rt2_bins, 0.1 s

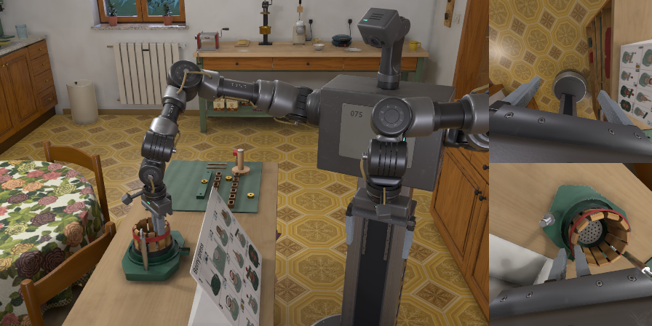R 469 -559 143, -3 -3 -100, -39 -92 4, 16. L 537 109 339, -1 1 -100, 1 -100 -1, 110. Base. Camera 1411 262 932, -80 -44 -42, -47 88 -2

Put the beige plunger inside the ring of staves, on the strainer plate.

0 127 128 128 128 128 128 218 128 128 128 128 128 128 0 128 128 128
